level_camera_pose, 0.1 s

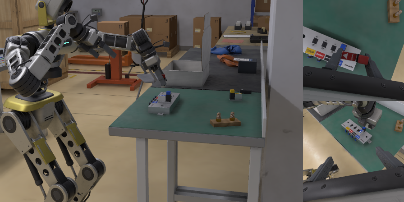R -194 276 1678, 60 67 44, 66 -12 -74, 110. L 47 402 1741, 46 89 -2, -6 1 -100, 56. Base. Camera 1340, 0 27 96, 100 1 0
R451569670560567544566488426110 L512600685546589498494501400056 B500500500

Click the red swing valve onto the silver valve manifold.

L513600689546589506511501401046
